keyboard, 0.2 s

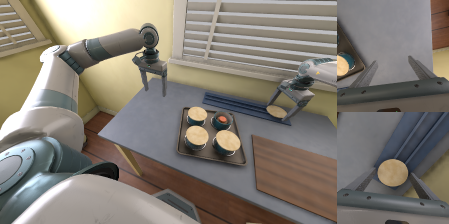R 627 471 444, 12 99 0, -5 0 100, 113. L -73 375 503, 1 100 0, -89 0 45, 103. Base. Camera 502, 0 73 68, 100 0 0

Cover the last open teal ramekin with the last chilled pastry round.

R> f1
